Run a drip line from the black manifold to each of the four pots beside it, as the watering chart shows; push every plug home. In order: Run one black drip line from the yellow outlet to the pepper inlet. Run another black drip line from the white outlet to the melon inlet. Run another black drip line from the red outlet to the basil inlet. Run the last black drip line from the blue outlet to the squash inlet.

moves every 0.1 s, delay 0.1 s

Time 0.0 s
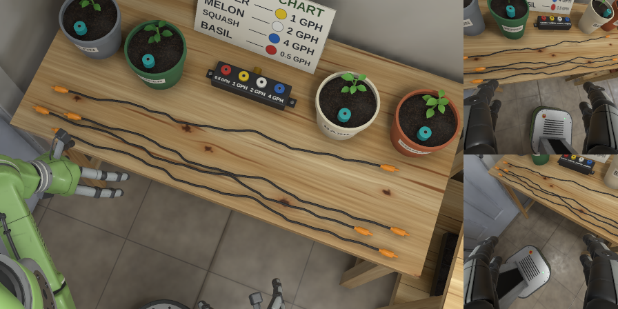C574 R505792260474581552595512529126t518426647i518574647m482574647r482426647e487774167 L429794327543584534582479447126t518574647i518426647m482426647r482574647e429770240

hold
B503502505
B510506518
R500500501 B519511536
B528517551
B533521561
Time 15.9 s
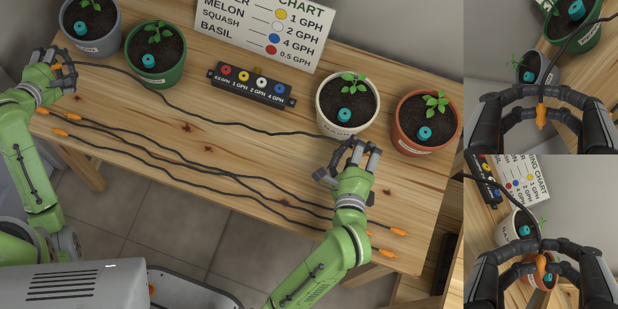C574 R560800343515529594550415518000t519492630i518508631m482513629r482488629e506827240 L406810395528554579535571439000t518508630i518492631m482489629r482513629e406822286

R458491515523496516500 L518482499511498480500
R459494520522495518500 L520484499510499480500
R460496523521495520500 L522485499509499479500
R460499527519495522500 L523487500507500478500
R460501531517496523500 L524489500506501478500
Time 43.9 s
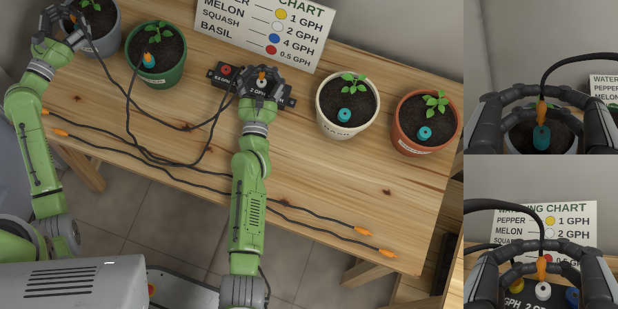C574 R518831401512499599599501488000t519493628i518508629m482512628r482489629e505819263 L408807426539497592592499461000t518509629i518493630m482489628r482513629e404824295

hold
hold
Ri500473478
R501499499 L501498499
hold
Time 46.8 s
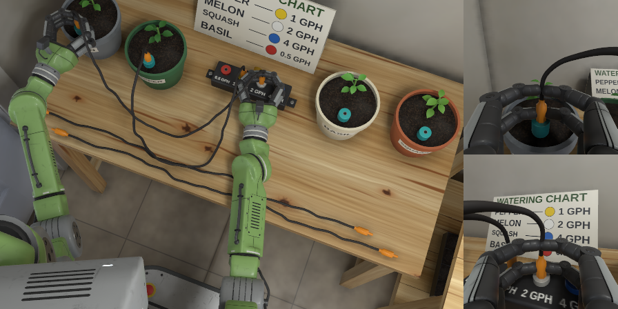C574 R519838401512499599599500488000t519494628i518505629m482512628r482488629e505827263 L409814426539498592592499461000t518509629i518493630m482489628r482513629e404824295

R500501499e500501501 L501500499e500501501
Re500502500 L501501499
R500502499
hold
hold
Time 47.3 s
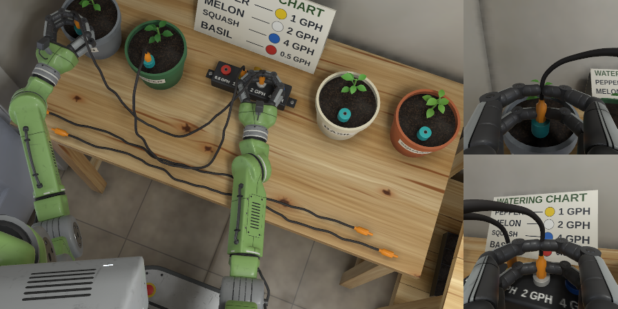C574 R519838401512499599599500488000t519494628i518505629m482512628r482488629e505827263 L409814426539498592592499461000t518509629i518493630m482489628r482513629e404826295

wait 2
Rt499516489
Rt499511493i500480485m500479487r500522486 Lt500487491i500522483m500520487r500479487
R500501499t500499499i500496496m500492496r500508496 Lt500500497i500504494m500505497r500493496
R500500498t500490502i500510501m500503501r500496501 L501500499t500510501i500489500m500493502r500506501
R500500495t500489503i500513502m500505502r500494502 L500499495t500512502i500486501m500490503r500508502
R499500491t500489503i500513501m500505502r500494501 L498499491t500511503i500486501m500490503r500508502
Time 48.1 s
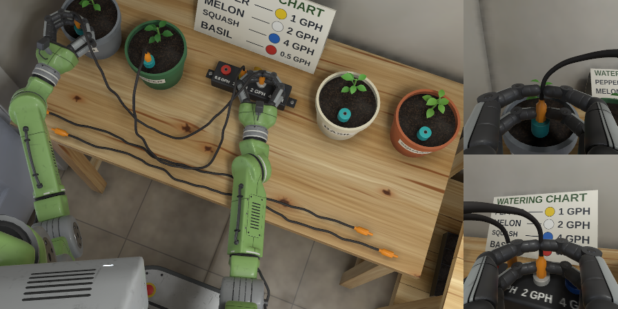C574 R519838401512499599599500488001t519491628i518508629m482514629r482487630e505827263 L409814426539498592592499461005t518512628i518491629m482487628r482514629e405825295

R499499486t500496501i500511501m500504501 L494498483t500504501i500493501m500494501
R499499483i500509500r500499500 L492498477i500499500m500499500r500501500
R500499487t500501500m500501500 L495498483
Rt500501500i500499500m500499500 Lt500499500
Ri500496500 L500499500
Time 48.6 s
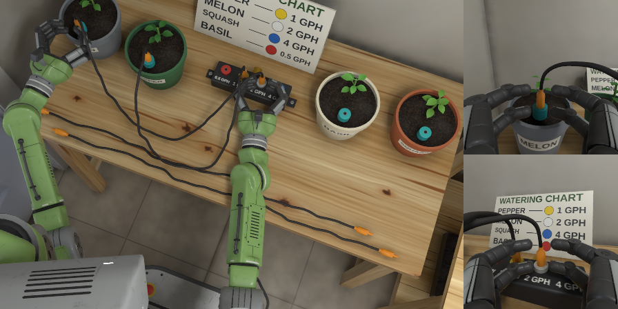C574 R518838395512499599599500488025t519482631i518522630m482519631r482482631e504827257 L406814419539498592592499461026t518521631i518479630m482479631r482521630e405827288

hold
Ri500497500m500499500
L500499498
R500498497 L500499497
R499498497 L499499497
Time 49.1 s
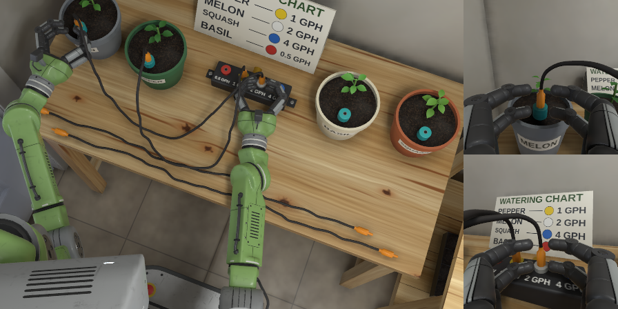C574 R518838395512499599599500488020t519482631i518518630m482518631r482482631e504827257 L406814419539498592592499461025t518520631i518480630m482479631r482521630e405827288

hold
hold
hold
hold
R501499498t500504500i500495500m500495500r500505500 L499499495
R500499496 L498499492
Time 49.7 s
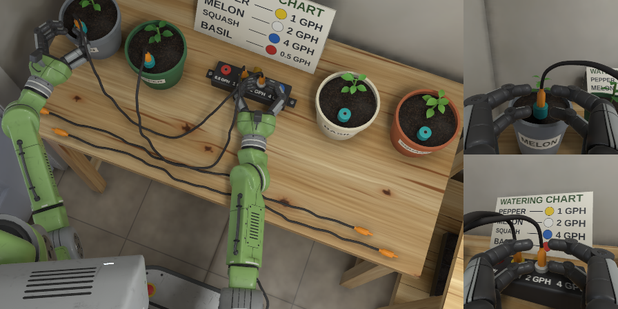C574 R518838395512499599599500488019t519482631i518518630m482518631r482482631e504826257 L406814419539498592592499461025t518520631i518480630m482479631r482521630e405827288

R500500495t500504500i500495500m500495500r500505500 L497499491
R500499494t500503500i500495500m500495500r500505500 L496499490
R501498489t500503500i500495500m500495500r500505500 L494498488
R502498484500500498500t500503500i500495500m500495500r500505500 L492497487500500501500
R504498480500500492500t500504500i500495500m500495500r500505500 L489498484501499503500
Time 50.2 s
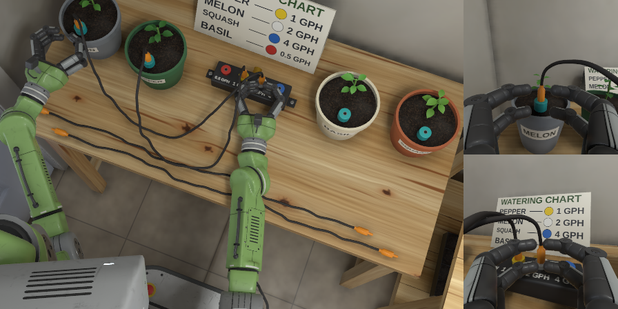C574 R518838392512499599599500488006t519488631i518510631m482510631r482489631e504826254 L403814414539498592592499461025t518520631i518480630m482479631r482521630e406827285

R505496480500501487500t500504500i500495500m500495500r500505500 L487497482501498506500
R505495481499501483500t500504500 L488498484501497510500
R505491483499501480500i500499499m500499499r500501499 L490497488501498514500
R506487487499501477500t500502498i500496498m500495497r500505497 L492498489501499518500
R507482491499501474500t500502498i500495497 L491498489501499521500
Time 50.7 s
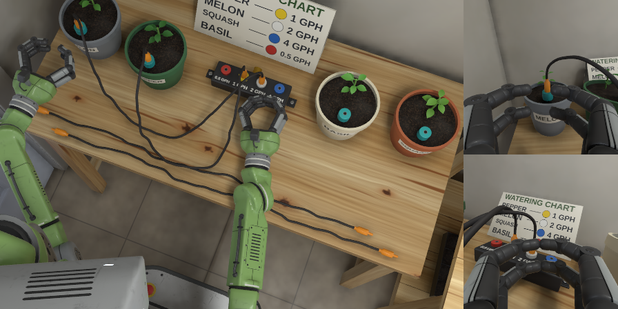C574 R520835382513498599596475487000t519493631i518506631m482506632r482493632e504828244 L397813406536502593593513464025t518520631i518480630m482479631r482521630e407827279

R507478494499501472500e500508495 L489498488499500523500e501498498
R507474495499500472500i500496498e500506498 L488498487498501524500e500496499
R507465493498499475500 L488499487498501525500
R508454490498497479500 L488498489497501525500
R508447484496495487500r500504498 L489499490496502524500
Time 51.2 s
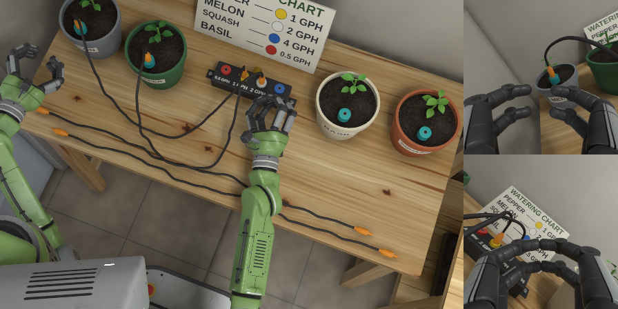C574 R524822379511495599572431488000t519493631i518505631m482506631r482494631e503829241 L391813400532518593578551464025t518520631i518480630m482479631r482521630e407826278

R507443479494495494500 L490500492496502523500
R504452475494497492500 L490500494496502521500
R501465473495498486500i500497498 L491500495496502518500
R498477471497499485500t500501499m500496498 L492501495496501515500
R496484472498500489500r500503498 L494501496496501512500
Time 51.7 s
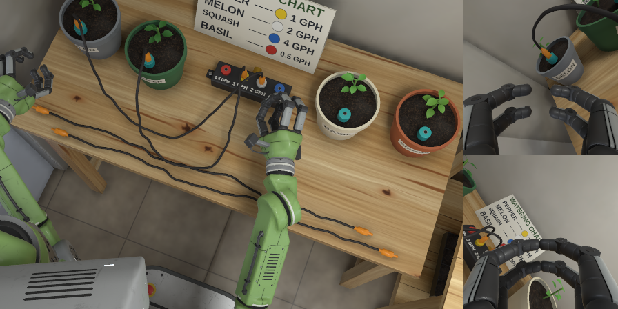C574 R526796366504503600552415500000t519493631i518505631m482506631r482494631e502825235 L385814396523537590548576456025t518520631i518480630m482479631r482521630e406824280

R497491482500500494500 L497500498498501507500
Rm500497498
R500500499500500500500
Rr500503498
hold
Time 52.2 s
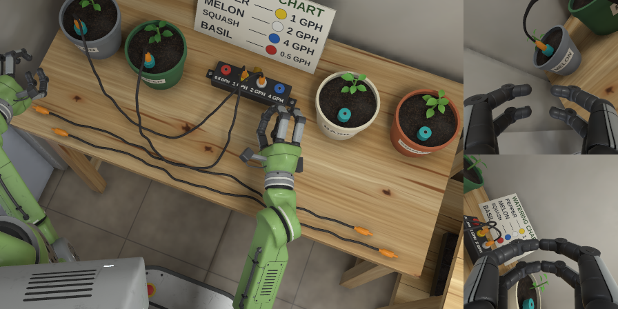C574 R525793360504504600545411501000t519492631i518505630m482506631r482494631e501825232 L383815396521541589541579454025t518520631i518480630m482479631r482521630e405824281

Rm500497498
hold
R501500499
Ri500498498r500502498 L501499499
hold
Rm500498498
Rt500501499
hold
R508499499499501499500 L499500498499500502500
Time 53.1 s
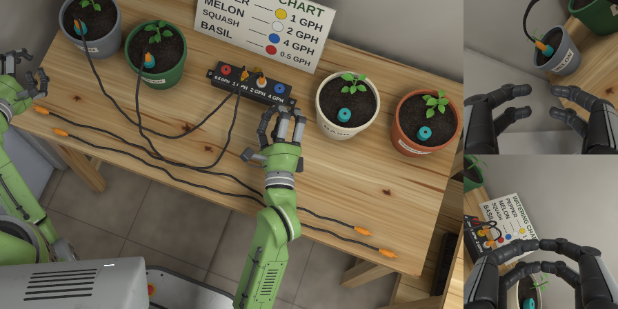C574 R525793360504504600545411501000t519492630i518505630m482506630r482493630e501825232 L384815396521541589541579454025t518520631i518480630m482479631r482521630e405824281

R523498499497504498500 L498502495498501506500
R538497505494506497500 L496503494497501509500
R550497514492506496500 L495503495496502511500
R558498512488506495500 L495504497495503514500
R564499501484508494500 L495504497494503515500
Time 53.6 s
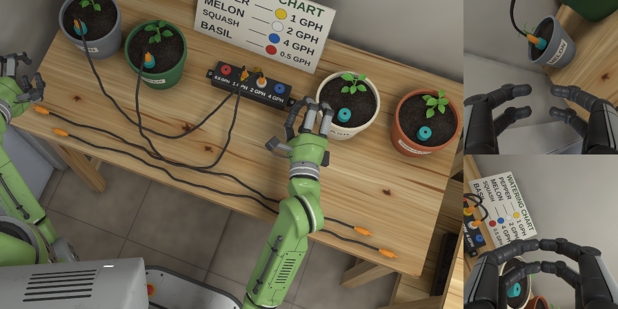C574 R544793364512513598541409507000t519492630i518505630m482506630r482493630e505824241 L381817394516548586528581449025t518520631i518480630m482479631r482521630e405824281

R566499486481508493500 L495504496493503516500
R563501474479508493500 L496505495492504516500
R557504464476508492500 L497506494492504516500
R550507456474507492500 L498506494492504516500
R542512450472506493500 L499507493491505516500
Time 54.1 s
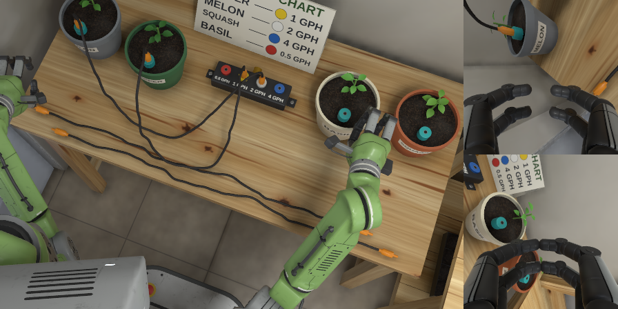C574 R577795352529545584531412537000t519492630i518505630m482506630r482493630e518815254 L379821392505563578500578437025t518520631i518480630m482479631r482521630e404822284

R532517446471505493500 L500508493490505516500
R520522443471504494500 L501509492490505515500
R506528443471503497500 L502509490490505514500
R494533446471501501500 L502510489490505514500
R486536451472499506500r500502499 L503510488490505512500
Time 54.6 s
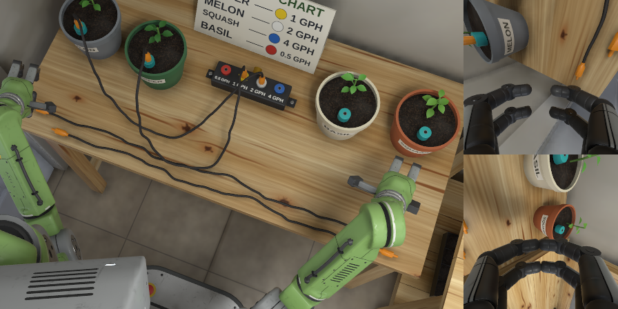C574 R589808322539578550527439574000t519492630i518505630m482506630r482493630e521809253 L379826387492575565473561426025t518520631i518480630m482479631r482521630e405821286

R482540459477499508500 L503510488490504510500
R481545467485500508500e484508487 L502511489490503508500
R484544477492500506500 L502513491492502504500
R491539488496500503500 L501515494495501501500
R496527495 L500512496
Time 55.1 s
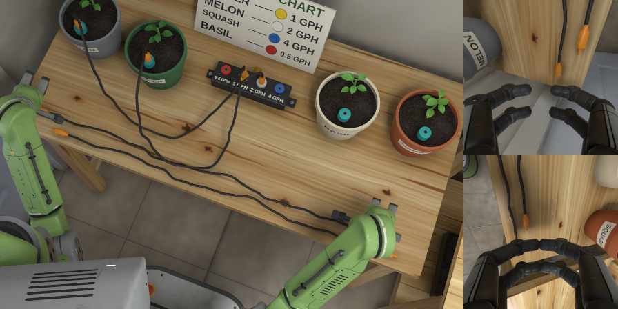C574 R580830304528592526531466589000t519492630i518505630m482506630r482493630e513811246 L380833381484583553460544419025t518520631i518480630m482479631r482521630e407822286

hold
R499502499 L500501499
hold
R500500499
R498503501499500502500t500500499i500499499m500500499r500500499 L501502499498500499500
R495508504496500505500t500495500i500506500m500507500r500493500 L502507500493500498500
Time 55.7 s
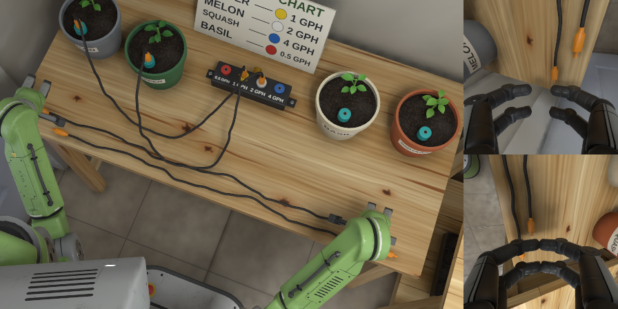C574 R580835303528593525531467589000t519492630i518505630m482506630r482493630e511814244 L380835381485584552460543419025t518520631i518480630m482479631r482521630e407822284

R492512506492500508500t500488502i500514501m500515501r500486501 L503510501488500497500
R492514507490500511500t500488501i500515501m500515501r500485501 L504511502486500496500
R493515506490500512500 L504512502484500495500
R494517505489500513500m500504500r500496500 L503512501482500494500
R495519504490500511500 L502512500481500494500
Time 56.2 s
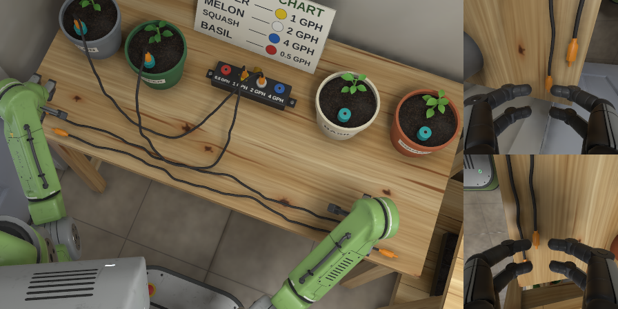C574 R576842306513599511535485592024t519479631i518519631m482521631r482479631e516809250 L382841381490594533463527411025t518520631i518480630m482479631r482521630e405817294

R496520503494500508500r500501500 L502513501481499494500
R497520501497500504500t500501500m500499500 L502514501484500495500
R498518500 L502517500489500496500
R499514500 L501519499494500498500
R499510499m500499500r500501500 L500518499
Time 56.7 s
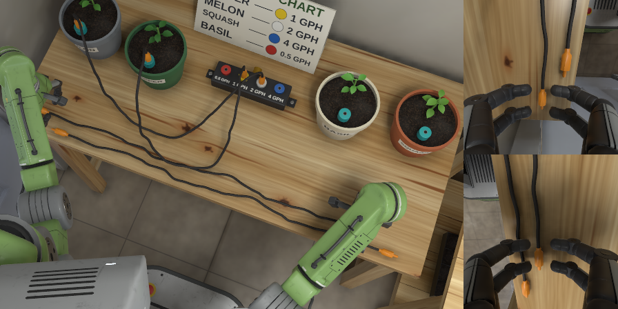C574 R574853308500600500536500593026t519479631i518521631m482521631r482478631e521808255 L384850381499600502464502407025t518520631i518480630m482479631r482521630e402809308

R500507500500499500500 L500514499500500500500
R502504504500497500500 L500510499
R503503507500495500500 L501507500500501500500
R503503507501494500500 L502504503500502500500
R502503505501495500500 L502503504500502500500
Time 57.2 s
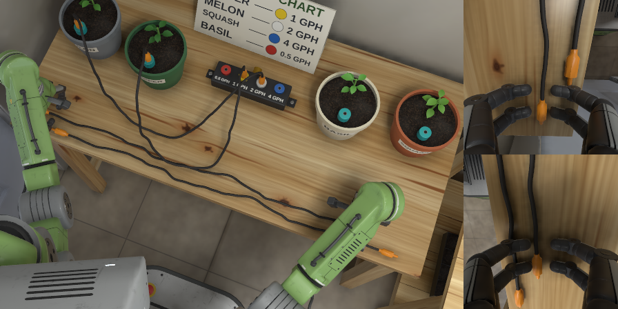C574 R574857310500600500532500595026t519479631i518521631m482521631r482479630e522810256 L384857381500600500464500407025t518520631i518480630m482479631r482521630e402811308

R502502503 L501502502
hold
hold
Rt500502500i500497500m500497500r500503500 Lt500498500i500502500m500503500r500498500
Rt500504500i500495500m500495500r500505500 Lt500496500i500505500m500505500r500495500
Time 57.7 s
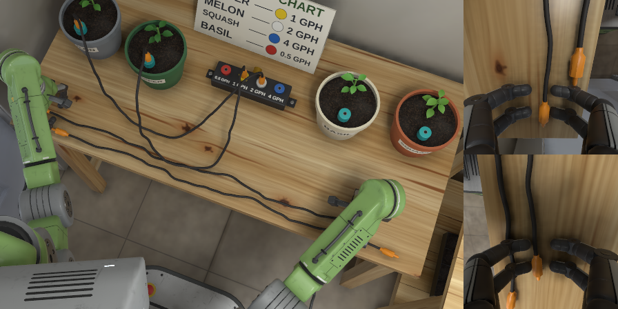C574 R575858311500600500528500596026t519479631i518521630m482520630r482479630e522810257 L384858383500600500462500407024t518520630i518480630m482480630r482521630e402811309

hold
Rt500504500i500495500m500495500r500505500 L500501499t500497500i500505500m500505500r500495500
Rt500503500i500495500m500495500r500505500 Lt500497500i500505500m500505500r500495500
Rt500503500i500495500m500495500r500505500
Rt500504500i500495500m500495500r500505500 Lt500497500i500504500m500500501r500501500
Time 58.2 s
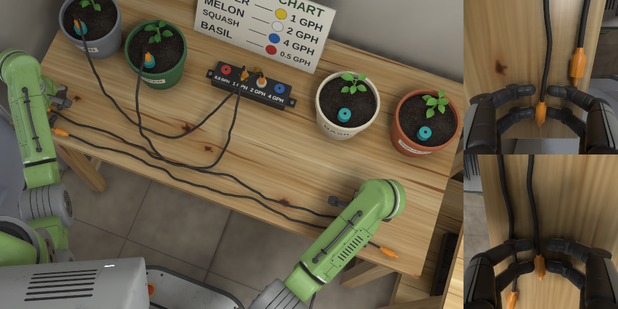C574 R575858311500600500528500596015t519484631i518514630m482514630r482483631e522810257 L384858383500600500462500407013t518515630i518486630m482486630r482515630e402811309

Rt500504500i500495500m500501500r500501500 Lt500497500i500504500m500499500r500501500
Rt500504500i500495500m500501500 Lt500497500i500505500
Rt500504500i500495500 Lt500496500i500504500
Rt500504500i500495500 Li500504500
Rt500505500i500495500 Lt500496500i500505500
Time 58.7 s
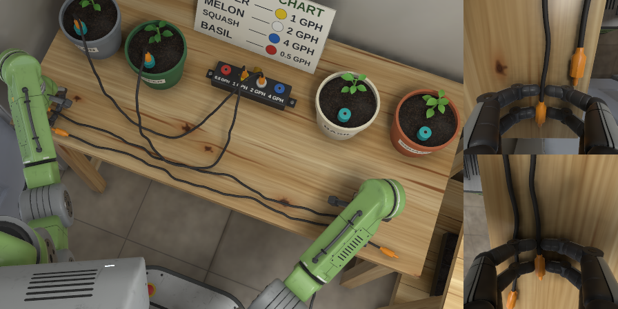C574 R575858311500600500528500596004t519488631i518508631m482513631r482484631e522810257 L384858383500600500462500407004t518511630i518491630m482486630r482515630e402811309

Rt500500499i500499499 Lt500496500
Rt500508494i500487491m500487493r500513493 L500502499t500497498i500506497m500505498r500495498
Rt500516489i500477482m500477484r500524485 Lt500489492i500517488m500517490r500482490
R499502500t500521485i500471475m500471477r500530478 Lt500482486i500526478m500526481r500473481
Rm500473479 Lt500481485i500529475m500528479r500472479
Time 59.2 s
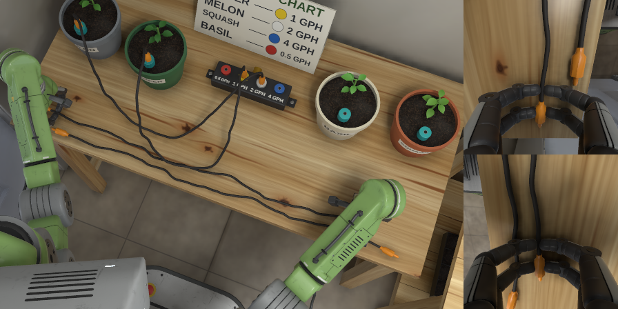C574 R575858311500600500528500596001t519489630i518506630m482510629r482485630e523810257 L384858383500600500462500407001t518510630i518492630m482487629r482513630e402811309

Rm500474480 Li500528477m500527480
hold
Lt501482487m500526481
hold
hold
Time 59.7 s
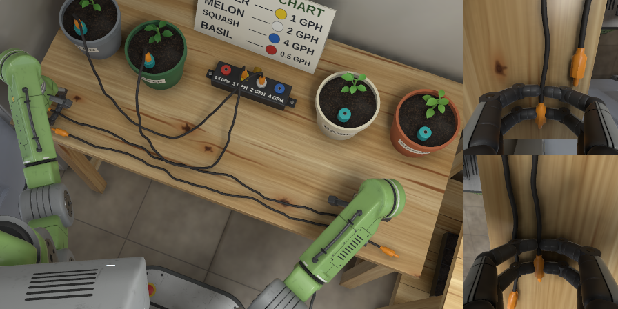C574 R575858311500600500528500596001t519489630i518506630m482509628r482485629e522810257 L384858383500600500462500407000t518509629i518493629m482489628r482512629e402811309

Lr500473480
hold
R499501499 L500499499
R499496499 L500494499501500500500
R500489499502500499500 L500488499502500500500t500481486
R500482499504500496500 L501480499505500501500i500528477
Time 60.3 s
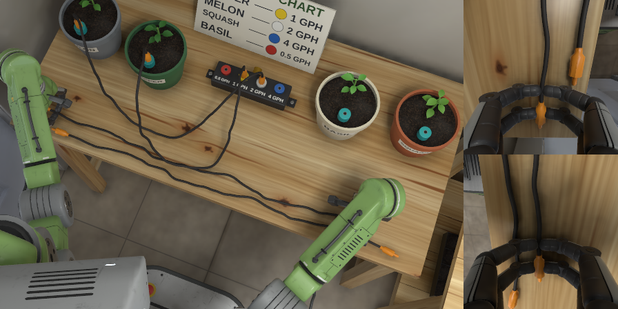C574 R575857311500600500528500596001t519490630i518506630m482510628r482486629e522810257 L384857383500600501462501407000t518509629i518493629m482489628r482512629e402811309

R499477498506500494500 L501476498508500502500
R498478498508500493500 L500478497510500503500
R499482498508500493500 L499482498511500503500
R500490499505500496500 L500490499
Re499506499 L500497500502500500500
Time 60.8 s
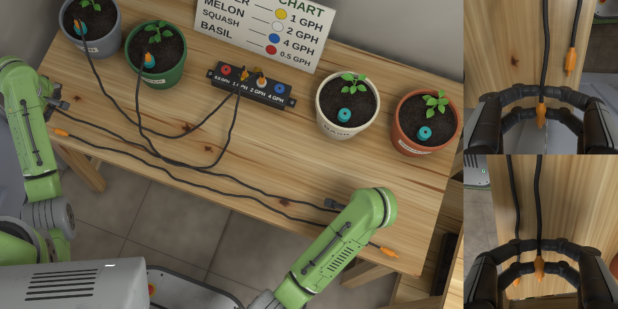C574 R575846311512599512527485595000t519490630i518506630m482510628r482486629e517810252 L384846382496598517462514409000t518509629i518493629m482489628r482512629e403812302

hold
hold
hold
hold
hold
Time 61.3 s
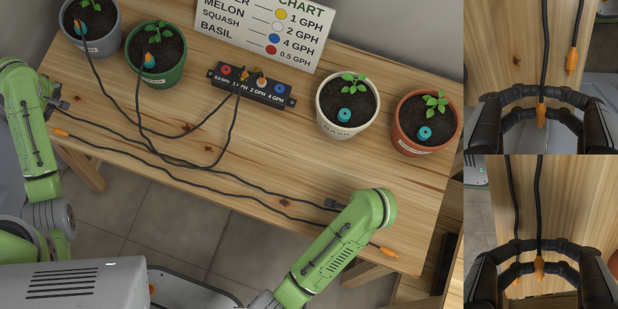C574 R575846312512598513527485595000t519490630i518506630m482510628r482486629e517811252 L385847383496598517462514409000t518509629i518493629m482489628r482512629e403812302

hold
hold
R500488500501501499500 L500481499501500500500e499495504
R500477500502501499500e502495502 L501460499503500501500e499488506
R500473501507503499500 L502445499510499501500
R501475502512506498500 L503440498516499501500
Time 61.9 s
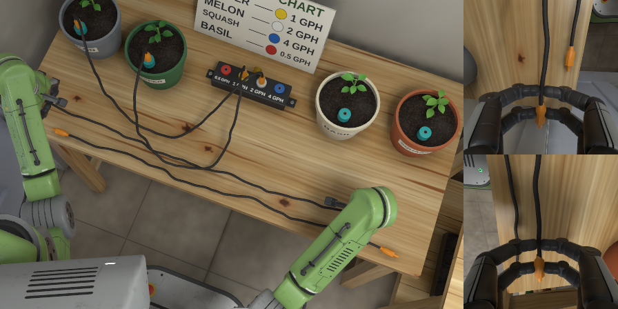C574 R575840312513598515528482594000t519490630i518506630m482510628r482486629e517809251 L385836383495598521462518409000t518509629i518493629m482489628r482512629e403809302

R502478503516508498500 L504438497522499500500
R503482504517509498500 L506440498526499499500t501482487
R504483506517509499500 L509439499526499497500
R506482508517509500500e497502495 L512437500524500496500e499500496
R508480510517509501500 L517438501522502494500
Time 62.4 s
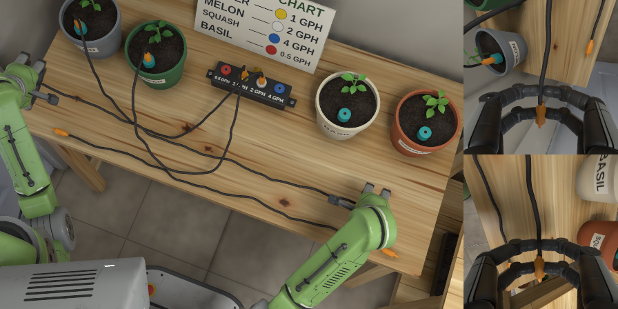C574 R577830315520590538540457581000t519490630i518506630m482510628r482486629e514811247 L388805383496582557464551422000t518509629i518493629m482489628r482512629e404808295

R510479511517509501500 L524440501522505492500
R510479512518508502500 L533446499520508491500
R510480513518507503500 L542454498518510489500
R510481514518507503500 L551464498516513487500
R508482515518507504500 L557473497513515486500
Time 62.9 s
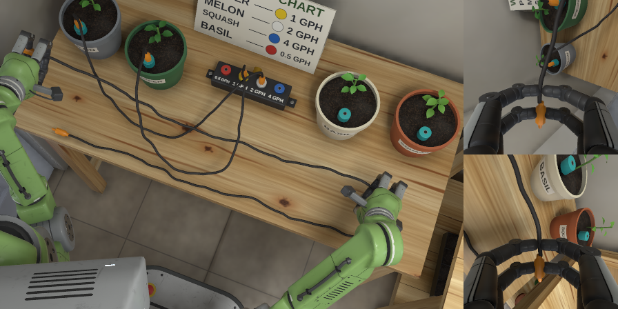C574 R582819322525575561553437557000t519490629i518506630m482510628r482486629e514813245 L404775384513555583468581451000t519508628i518493630m482489628r482512629e405807295

R506482515518506505500 L561484494509516484500
R504482515517506505500 L562492492507517483500
R502484515517505506500 L561499491504517480500
R500485515518504507500 L558505491502517478500
R497486515518503508500 L552510494500515476500i500529476
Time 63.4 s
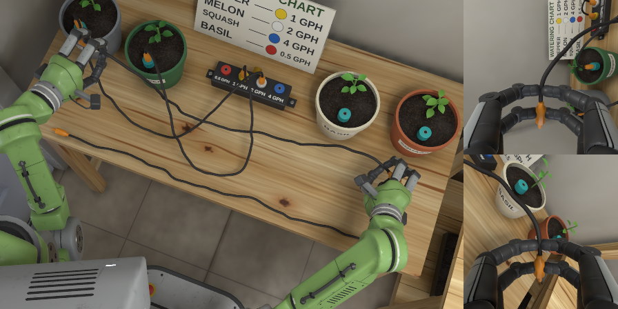C574 R585809332526555579564429528000t519490629i518506630m482510628r482486629e514815245 L437766382550531581485595473000t519508628i518492630m482489628r482512629e409812291

R495487515517503508500 L546513498497513474500
R492489515517502509500 L540515502495511473500
R490489515517501510500 L536517505493509473500
R488490515516500511500 L532519508491508473500
R486491514516500511500 L530521511490506473500
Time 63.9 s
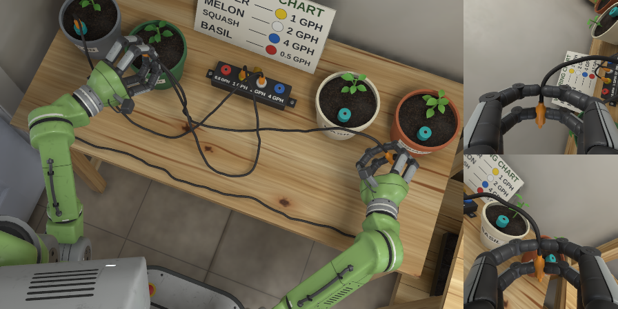C574 R582802341523532592577436503000t519490629i518506630m482510628r482486629e512817244 L463771381574506567523591466000t519508628i518493630m482488628r482512629e411821284

R485493514515499512500 L528523514489504474500
R484493515514498513500 L526525516487502475500
R484494515514498513500 L526527517485501475500t500483489
R483495515514498514500 L525529518484499476500
R485497516512498515500 L524532520483497477500
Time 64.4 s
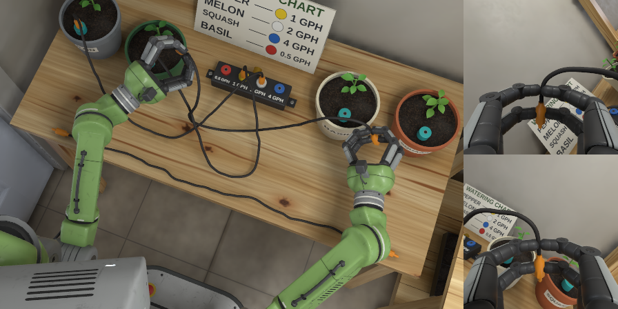C574 R574797350516510598590457489000t519491629i518506630m482510628r482486629e509820242 L478782389576483563558561446000t518508628i518493630m482488628r482512629e413826282

R487497518511497515500 L524534521482495478500m500527481
R489499519510497516500 L524536522479494482500
R491502520507497517500 L522538521477493486500
R493506523503497515500 L521545521477492491500t500483488
R495511525501497512500 L519552520479493496500e512474513
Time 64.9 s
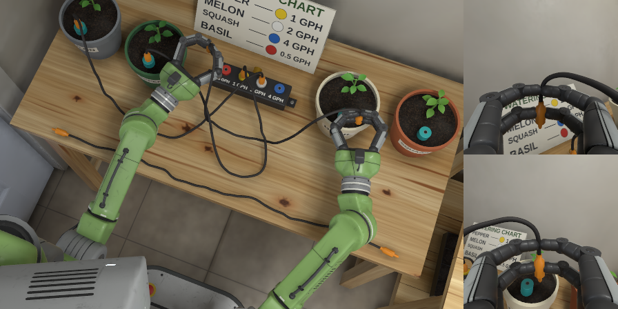C574 R567797362511495599599491489000t519491629i518506630m482510628r482486629e511821246 L492802402561485577579511440000t518508628i518493630m482488628r482512629e418822287

R497517521500498508500e508502512 L515554515485496499500e511490513
R498521514499499503500e505507508 L510554510492498501500e506498507
R499519507 L504549506
R499511502 L501535503
R499508499 L500519500499500500500
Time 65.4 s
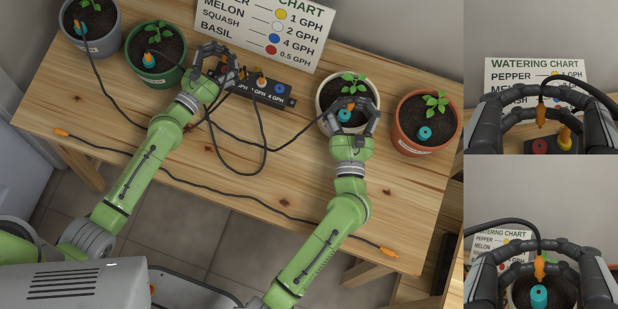C574 R566806370509497600600500491000t519491629i518506630m482510628r482486629e513823249 L497829409557499582582499443000t518508628i518493630m482488628r482512629e422825292

hold
hold
hold
hold
hold
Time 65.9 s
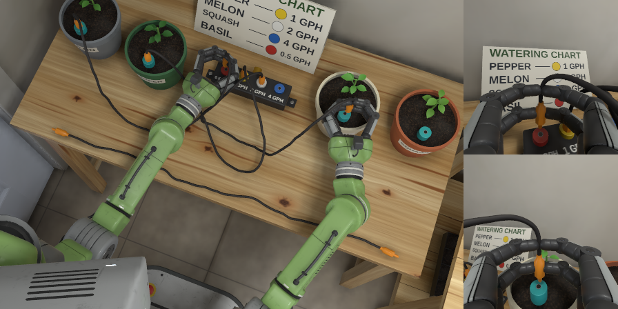C574 R566807370509497600600500491000t519491629i518506630m482510628r482486629e513823249 L498831409557499582582499443000t518508628i518493630m482488628r482512629e422825292

R499499501
L499500499
R499498500
hold
hold
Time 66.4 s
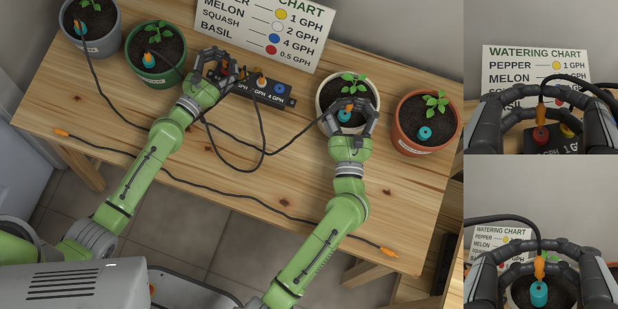C574 R566807370509497600600500491000t519491629i518506630m482510628r482486629e513823249 L497832409557500582582499443000t518508628i518493630m482488628r482512629e422825292

hold
R498502499 L500500499501500500500
R497504498 L501502498
R498505498 L501503498501500500500
R499505499 L500504498
R499506499 L500506499
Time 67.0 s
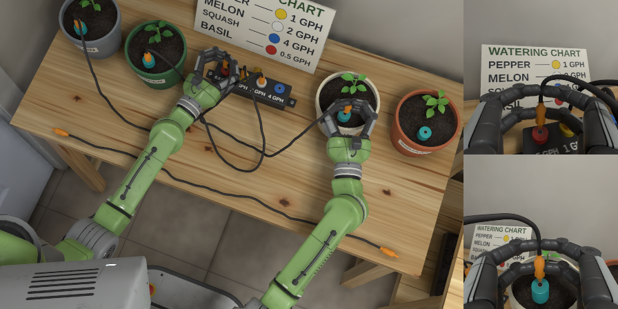C574 R566809370509497600600500491000t519491629i518506630m482510628r482486629e512824249 L498833409557499582582500443000t518508628i518493630m482488628r482512629e422827292

R499508499 L500507499
R499509499 L499507498
R499511499 L499509498
R499516499 L499513498
R500520500 L499516498
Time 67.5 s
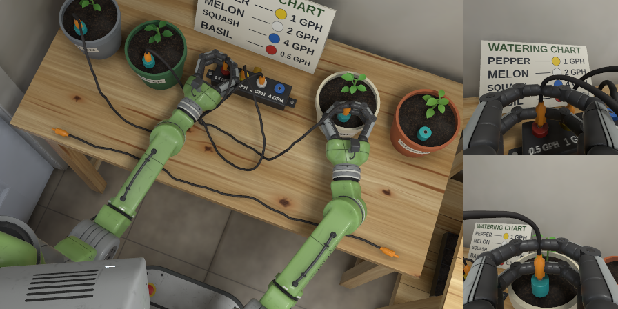C574 R565812370509496600600500491000t519491629i518506630m482510628r482486629e512825248 L498836409557498582582500443000t518508628i518493630m482488628r482512629e422831292

R500523500 L499517498
R500522500 L499518498
R499522499
R499520500 L500513499
R500513501 L500508499
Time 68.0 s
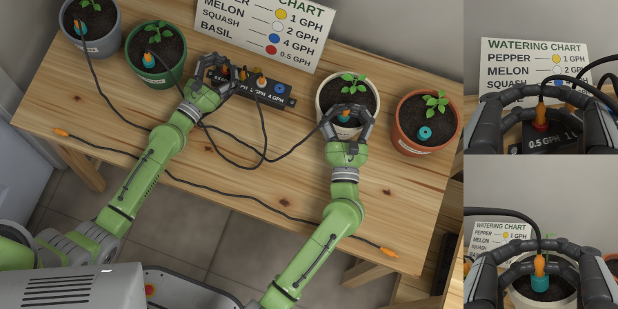C574 R565814369509494599600499491000t519491629i518506630m482510629r482486630e512826249 L498838409557497582582500443000t518508628i518493630m482488629r482512629e423833293

R500504501 L500502499
R500500502 L500498500
R500497501 L500495500
R499498500 L500496499
R499501500 L500498499
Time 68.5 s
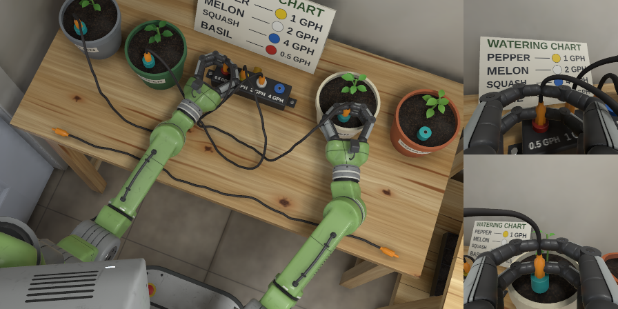C574 R566814370509497600600500491000t519491629i518506630m482510629r482486630e512825248 L498838409557499582582500443000t518508628i518493630m482488628r482512629e422831292

R499502500 L500499499
hold
hold
R499502500 L500500499
Rt499514490i500476480m500478484r500525483 Lt500486490i500524480m500523484r500477484
